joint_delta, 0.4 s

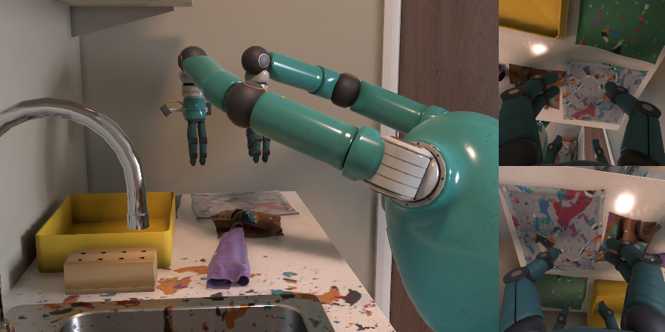R joints 131 36 -69 72 105 -105 -68, 521 14 153, 0 1 -100, -72 70 1, 69, tips 0 -44 146, 12 43 147, -12 43 147. L joints 131 41 -78 47 -78 105 -8, 633 123 154, 1 0 -100, 71 -70 0, 69, tips 0 44 145, 12 -42 146, -12 -42 147. Torso joints 394. Base. Camera -282 1343 412, 52 -84 -18, -85 -53 -1

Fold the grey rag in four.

R501498499499500499501501t500500500m500500500 L499504501506501498502500t500500500i500500500m500500500 B509489435
